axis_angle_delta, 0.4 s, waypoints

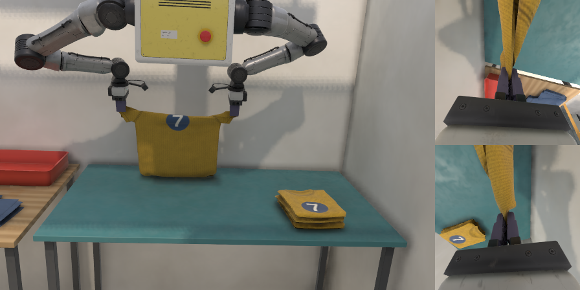R 319 -206 317, 15 0 -99, 99 0 15, 5. L 315 273 317, 15 0 -99, -99 -1 -15, 4. Base. Camera -1334 -50 668, 96 -5 -29, -4 -100 5

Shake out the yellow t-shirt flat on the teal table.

right position: -4.0 0.0 -3.1; rotation: -0.01 -0.99 0.14 2.5; gripper: 0.0
left position: -4.0 0.0 -3.1; rotation: -0.01 -0.99 -0.17 2.4; gripper: 0.0
